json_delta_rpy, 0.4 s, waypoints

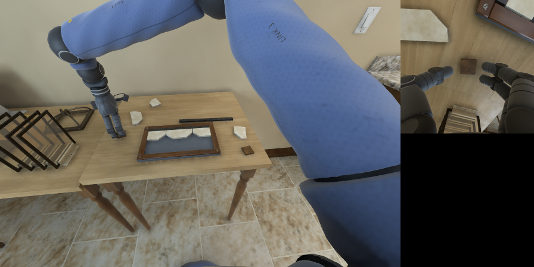R 689 302 35, 0 0 -100, -95 -31 0, 56, tips 0 -41 166, 15 38 166, -15 38 166. Base. Head -6 43. Camera 138 -10 483, 73 -8 -68, -11 -99 0

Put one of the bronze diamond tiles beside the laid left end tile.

{"arm": {"position": {"x": -3.3, "y": -2.0, "z": -21.8}, "rotation": {"roll": 0.0, "pitch": 0.1, "yaw": 0.4}, "grip": 0.30, "thumb": {"thumb_x": 0.0, "thumb_y": 3.8, "thumb_z": -6.2}, "index": {"index_x": 0.0, "index_y": -6.8, "index_z": -6.0}, "middle": {"middle_x": 0.0, "middle_y": -6.1, "middle_z": -6.0}}}
